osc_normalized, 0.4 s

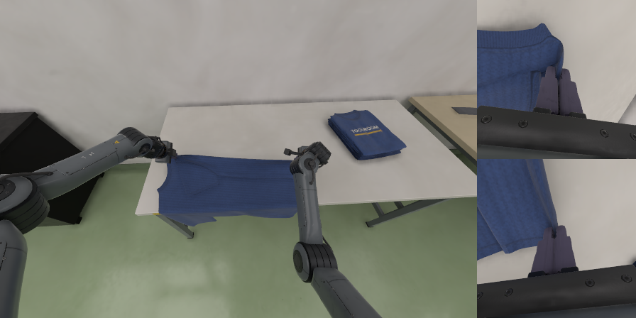R 683 -290 874, 47 -2 -88, 88 -4 47, 4. L 712 327 876, 48 -2 -88, 88 -4 48, 6. Base. Head 0 54. Camera 233 0 1516, 58 0 -81, 0 -100 0

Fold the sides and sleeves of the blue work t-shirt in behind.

[0.114, 0.287, -0.006, 0.003, 0.004, 0.103, 0.98, -0.148, 0.290, -0.004, -0.002, 0.001, 0.110, 0.84, 0.000, 0.000, -0.105, 0.000, 0.000]
